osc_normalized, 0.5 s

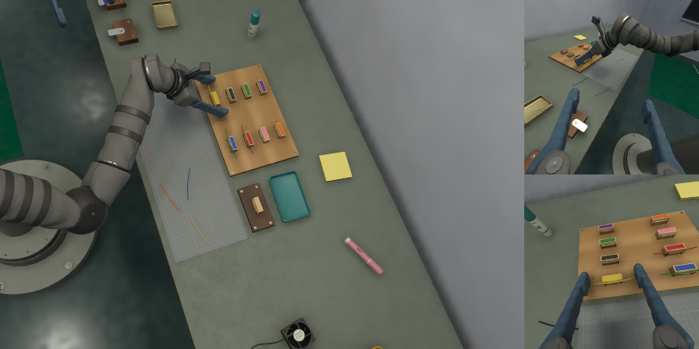R 695 -131 839, 68 -4 -73, -6 -100 0, 88. L 459 143 955, 23 -87 -44, -95 -29 7, 124. Camera 377 -705 1973, 28 26 -92, 90 -41 15

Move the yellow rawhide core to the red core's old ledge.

[0.000, 0.000, -0.003, 0.000, 0.000, 0.000, -0.68, 0.000, 0.000, 0.000, 0.000, 0.000, 0.000, -1.00]
